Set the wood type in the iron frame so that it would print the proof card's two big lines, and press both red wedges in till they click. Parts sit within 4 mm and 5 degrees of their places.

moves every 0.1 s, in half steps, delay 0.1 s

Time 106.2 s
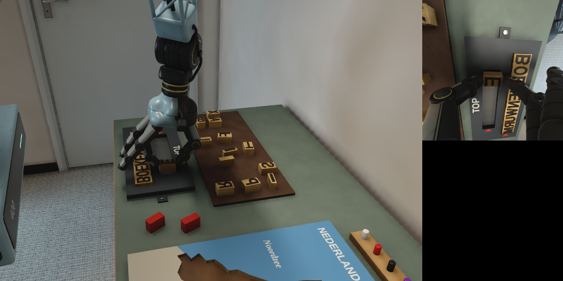C530 R474622443487599496403486478036t500469676i530610669m500529678r470605671e471452392

R503502501
R502502499
R499502496501500494500
R497504495503500491500
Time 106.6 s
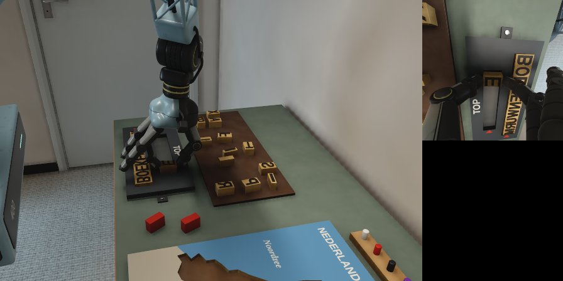C530 R474623443487599496403486478036t500469676i530610669m500529678r470605671e472453392

R497504495504500488500
R496504493503500486500
R497504495503500486500
R494504499501500487500
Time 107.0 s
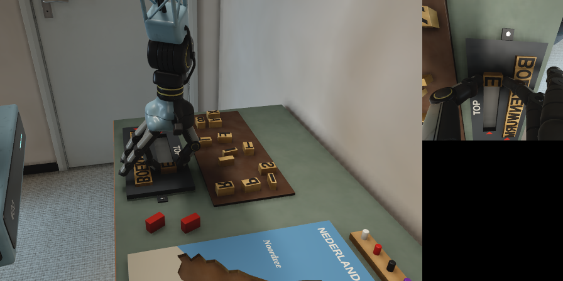C530 R474624442495600498403494477036t500470676i530610669m500529678r470605671e466450396

R497504499
R499502498501500497500
hold
hold
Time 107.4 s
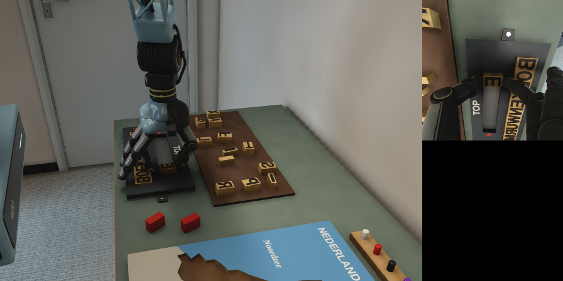C530 R473624442501600499403500477036t500470676i530610669m500529678r470605671e460448400

Rt500502500i500501499m500496499
Rt500501500i500501500m500499500
Rt500499500m500501500
hold
Rt500499500i500499501m500501500
